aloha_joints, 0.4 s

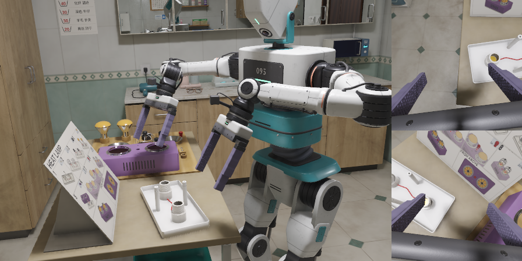R joints 83 57 -79 122 -115 78 55, 505 -201 196, 49 10 -87, 20 -98 0, 128. L joints 88 56 -86 122 -114 76 56, 507 193 196, 49 -11 -87, -21 -98 0, 128. Torso joints 384. Base. Camera 1028 973 625, -50 -81 -30, -84 54 -4
[1.542, 0.972, -1.494, 2.124, -1.985, 1.320, 0.980, 1.00, 1.441, 0.989, -1.377, 2.136, -2.011, 1.368, 0.960, 1.00, 0.384, 0.000, 0.000, 0.000]

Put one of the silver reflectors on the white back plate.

[1.542, 0.975, -1.494, 2.127, -1.987, 1.317, 0.980, 1.00, 1.442, 0.985, -1.378, 2.135, -2.011, 1.371, 0.962, 1.00, 0.384, 0.000, 0.000, -0.193]
